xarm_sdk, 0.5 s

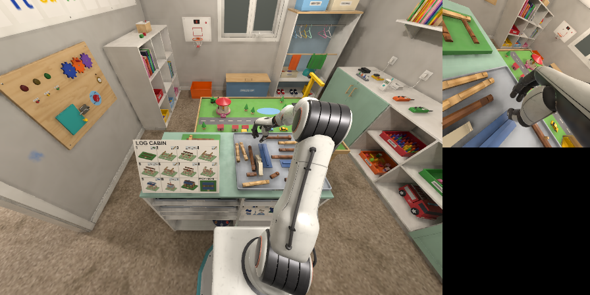R 736 -96 77, 0 1 -100, 87 50 0, 29, tips 22 41 177, 34 91 178, 9 92 178, -14 57 94, -30 56 84. Base. Head 0 48. Camera 21 156 774, 67 0 -74, 0 -100 0
arm.set_servo_cartesian([736.4, -96.4, 76.9, 180.0, -0.3, 120.0])
arm.set_gripper_position(180)
arm.move_thumb(21.6, 41.2, 176.7)
arm.move_index(34.1, 91.2, 178.3)
arm.move_middle(8.9, 91.6, 177.8)
arm.move_ring(-13.9, 57.0, 93.7)
arm.move_little(-30.2, 55.9, 84.0)
base.move(0.0, 0.0, 0.0)
head.move(0.0, 47.9)

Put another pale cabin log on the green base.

arm.set_servo_cartesian([741.8, -218.9, 74.3, 180.0, 0.3, 105.1])
arm.move_thumb(21.4, 40.8, 176.7)
arm.move_index(34.1, 91.7, 178.3)
arm.move_ring(-13.9, 57.1, 93.1)
arm.move_little(-29.9, 56.0, 83.9)
base.move(-0.1, 0.0, 0.0)
head.move(-0.1, 47.9)
